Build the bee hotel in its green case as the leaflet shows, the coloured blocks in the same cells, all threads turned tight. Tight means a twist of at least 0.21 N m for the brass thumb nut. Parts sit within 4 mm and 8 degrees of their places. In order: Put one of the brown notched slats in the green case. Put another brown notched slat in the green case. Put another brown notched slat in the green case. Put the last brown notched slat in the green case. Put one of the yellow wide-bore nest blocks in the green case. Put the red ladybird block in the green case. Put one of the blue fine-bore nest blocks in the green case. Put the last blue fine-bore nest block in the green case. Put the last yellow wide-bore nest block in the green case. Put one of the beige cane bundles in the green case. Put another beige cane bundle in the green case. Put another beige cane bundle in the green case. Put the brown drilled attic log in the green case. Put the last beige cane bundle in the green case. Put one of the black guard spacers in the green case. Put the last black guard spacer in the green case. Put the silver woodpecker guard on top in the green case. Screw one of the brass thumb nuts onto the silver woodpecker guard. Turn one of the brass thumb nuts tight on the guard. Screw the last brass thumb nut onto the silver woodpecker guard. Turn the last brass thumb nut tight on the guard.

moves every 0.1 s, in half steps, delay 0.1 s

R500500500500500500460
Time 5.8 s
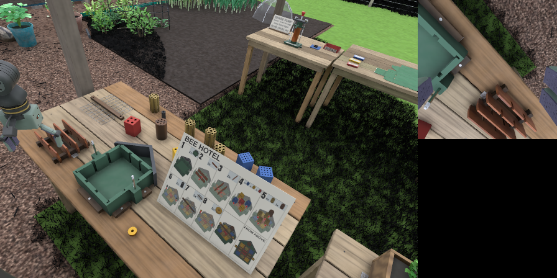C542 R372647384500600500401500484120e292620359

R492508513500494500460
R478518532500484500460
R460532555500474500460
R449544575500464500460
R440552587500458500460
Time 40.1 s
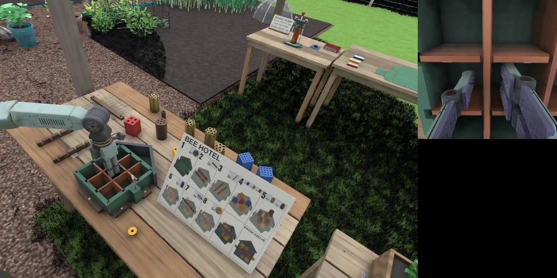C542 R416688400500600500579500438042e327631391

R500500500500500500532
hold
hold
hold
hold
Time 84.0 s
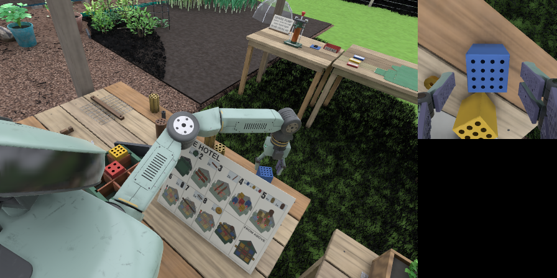C542 R574679407499600500600501495078e487617383

hold
hold
hold
R500500500
R500500500500500500471
hold
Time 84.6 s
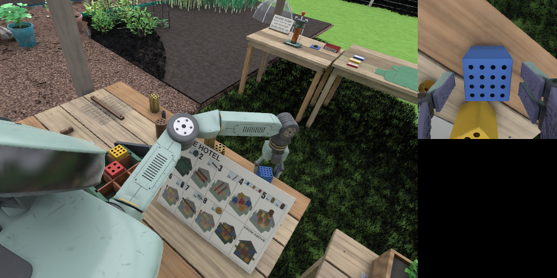C542 R574683407500600500600500496078e487618384

hold
hold
hold
hold
hold
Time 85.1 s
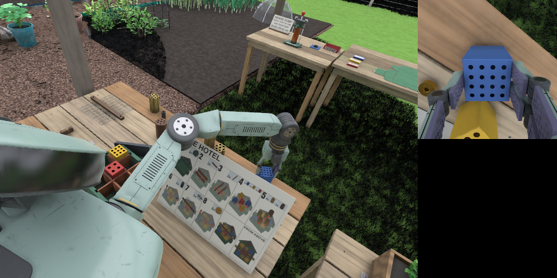C542 R574683407500600500600500496054e487618384

hold
R498484502
R496454504
R483420517500502500500
R462396534500504500500e476474499
R433398560500508500500e456478509
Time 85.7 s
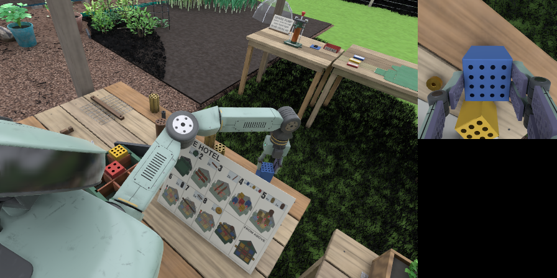C542 R572672409500600500600500494054e485614383

R410416577500512500500
R391434586500514500500
R384452581500516500500
R378468573500516500500
R377478563500516500500
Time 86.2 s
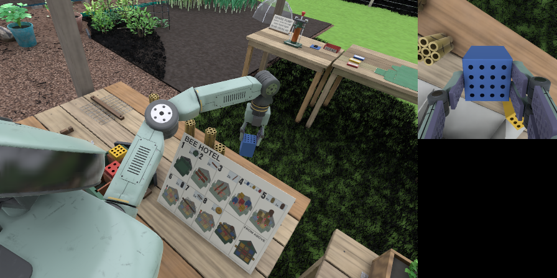C542 R547653428500600500599500483054e466608386

R377486551500516502500
R380492537500516502500
R381498523500516502500e402504502
R378500511498516500500e394514500
R378504499498516500500e389512490
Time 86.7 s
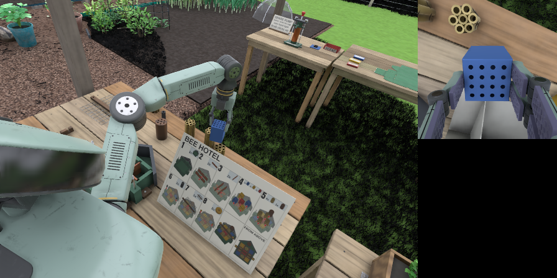C542 R518651439500600500595500470054e446607387

R383506487500516500500
R384508471500516502500
R385508458498516502500
R387508446498516500500
R384512433498518500500
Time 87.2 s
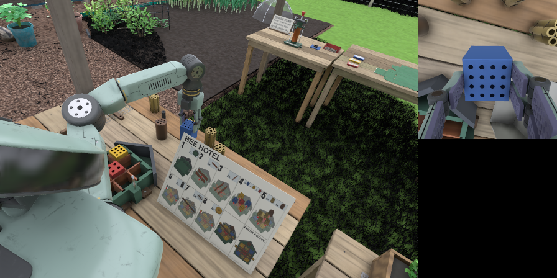C542 R488652434500600501590500457054e416608381

R385512418498518500500
R388514406498516500500
R396518398498514500500
R402522391496514502500
R418524404496512502500
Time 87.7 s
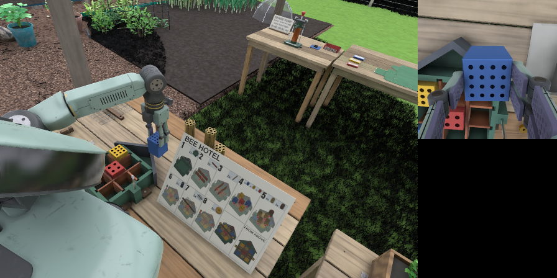C542 R456657410500600501582500443054e382613355

R442528427496510500500e446518425
R467524456
R489512483498502500500
hold
hold
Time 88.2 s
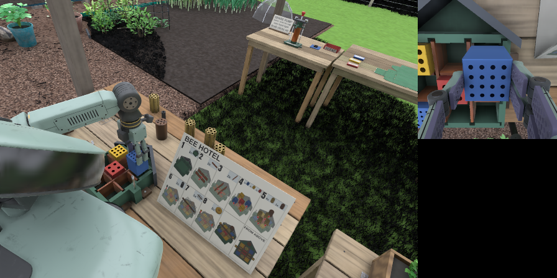C542 R445662397500600500578500438054e374616344

hold
R498506502
R496514502
R498520502500500502500
R500524500
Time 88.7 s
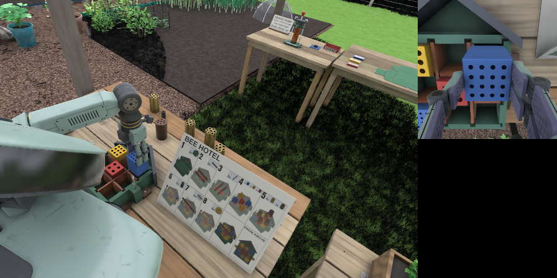C542 R445663397500600500578500438054e374616344

R500530500
R500536500
R500538500
R500538500
R500538500
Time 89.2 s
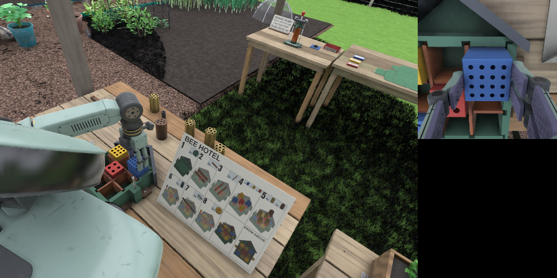C542 R445671397499600500578500438054e373619345

R500536500
R500528500
R500518500
R500508500
hold
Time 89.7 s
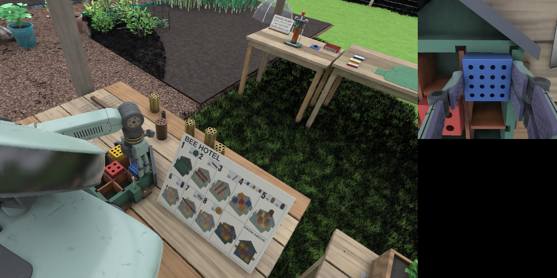C542 R445680397499600500578501438054e372623345

R500500500
hold
R500500500500500500524
hold
hold
hold
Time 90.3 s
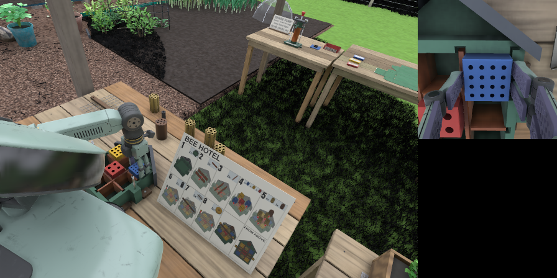C542 R445680397499600500578500438062e372623345

hold
hold
R500496500
R502470504
R513446517500500498500
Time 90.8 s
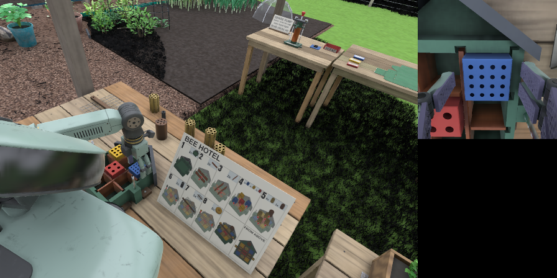C542 R445679397499600500578500438078e372623345

R553448559500504498500
R594470603500506500500
R619488619500508502500
R623492613502510500500
R622494597502510500500
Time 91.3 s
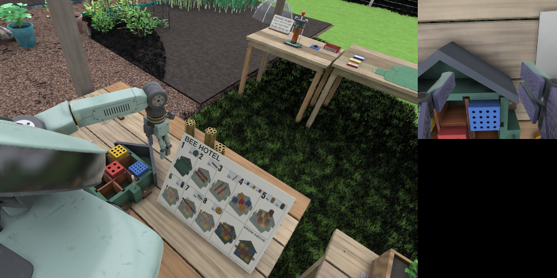C542 R465670418499600499575500434078e387617365

R619496585502508500500
R618498571502508500500
R615496556504510500500
R614496540504510500500
R614498526504508500500
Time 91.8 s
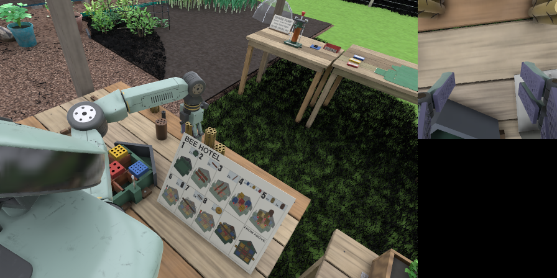C542 R495668436499600499570500428078e418618386

R611500510502508498500
R608500496502510498500
R607500478502510500500
R604500464502510500500
R601498448502508500500
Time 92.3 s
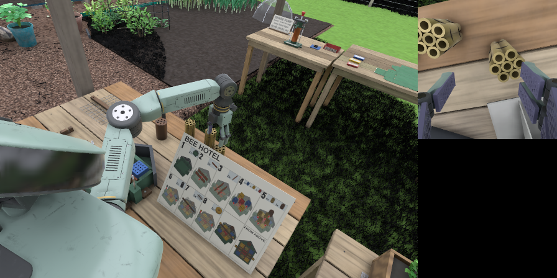C542 R525668434499600499563500423078e447619392

R600498434502508498500
R596498418500510498500
R595500402500510500500
R592500389500508500500
R589502377500508500500
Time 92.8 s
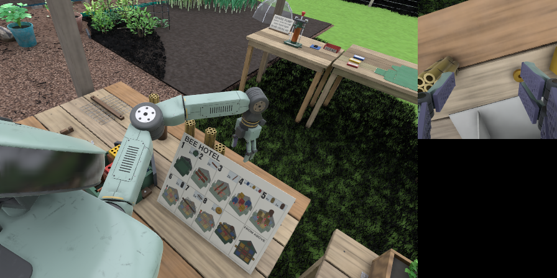C542 R548668415499600500558501418078e460617391

R583504367500510498500
R574506366500508498500
R556508391498506500500
R541508420498504500500
R520508459
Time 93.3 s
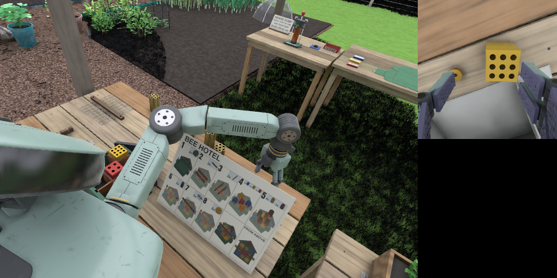C542 R568669382499600500552501414078e478616386

hold
R500500500
hold
hold
hold
R500500500
